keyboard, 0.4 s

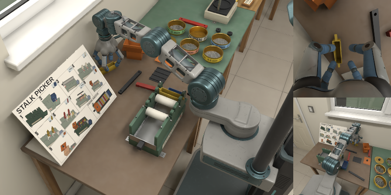R -189 1052 1145, 1 100 0, -16 0 -99, 59, tips 0 -39 158, 40 0 157, 0 39 158, -39 0 157. Camera 1115, 0 75 66, 100 0 0

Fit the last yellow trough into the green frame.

> a9 f5 w7 q2
